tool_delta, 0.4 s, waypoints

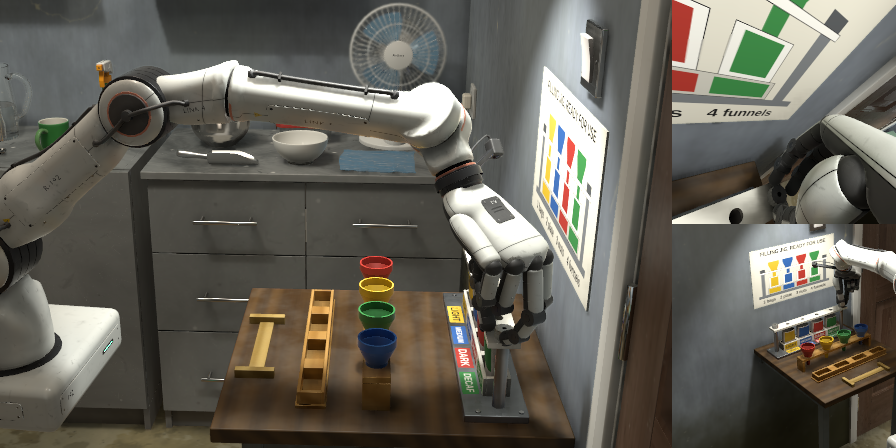R 233 553 1083, 0 100 1, 64 1 -77, 17, tips 11 45 175, 35 82 177, 4 85 178, -15 60 80, -31 59 73. Base. Camera 694, 0 35 94, 100 -1 0

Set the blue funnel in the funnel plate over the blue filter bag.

R500500500500500500543t509480502i498526501m504524501r500497512l501498507 B500500500
